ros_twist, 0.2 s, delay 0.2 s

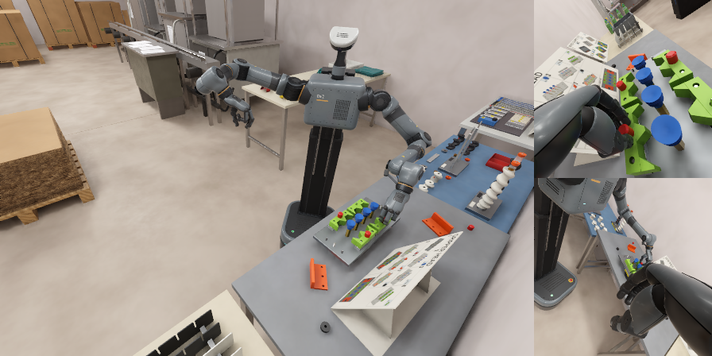R 447 -379 411, 1 0 -100, -8 100 0, 30, tips 17 24 124, 26 70 125, 6 70 124, -13 41 66. L 570 291 125, 2 -3 -100, -93 37 -3, 13, tips 16 -30 124, 25 -59 125, 6 -60 124, -14 -42 57. Base. Camera 1416 -27 898, -77 -18 -61, -25 97 2

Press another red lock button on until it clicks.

right_twist: {linear: {x: 0.000, y: 0.000, z: 0.000}, angular: {x: 0.00, y: 0.00, z: 0.00}}
right_gripper: {position: 0.030}
right_thumb: {thumb_x: 0.000, thumb_y: 0.000, thumb_z: 0.000}
right_index: {index_x: 0.000, index_y: 0.000, index_z: 0.000}
right_middle: {middle_x: 0.000, middle_y: 0.000, middle_z: 0.000}
right_ring: {ring_x: 0.000, ring_y: 0.000, ring_z: 0.000}
left_twist: {linear: {x: 0.000, y: 0.001, z: 0.034}, angular: {x: 0.00, y: 0.00, z: 0.00}}
left_gripper: {position: 0.000}
left_thumb: {thumb_x: 0.000, thumb_y: 0.000, thumb_z: 0.000}
left_index: {index_x: 0.000, index_y: 0.000, index_z: 0.000}
left_middle: {middle_x: 0.000, middle_y: 0.000, middle_z: 0.000}
left_ring: {ring_x: 0.000, ring_y: 0.000, ring_z: 0.000}
cmd_vel: {linear: {x: 0.000, y: 0.000}, angular: {z: 0.00}}
